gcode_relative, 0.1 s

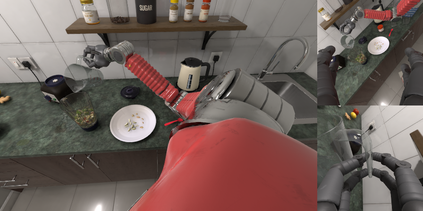R 667 -417 334, 94 10 -32, 32 -56 76, 1, tips 19 -7 146, 18 9 145, -18 9 145, -18 -9 146. L 393 84 520, 5 -88 -48, -90 16 -40, 126, tips 18 74 147, 18 -74 147, -18 -74 147, -18 74 147. Camera 54 -68 656, 35 -58 -73, -86 -52 0

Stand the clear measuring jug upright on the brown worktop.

T1 G91 G1 X-0.5 Y-3.9 Z-3.4 A2.6 B0.7 C-0.6 S0.0
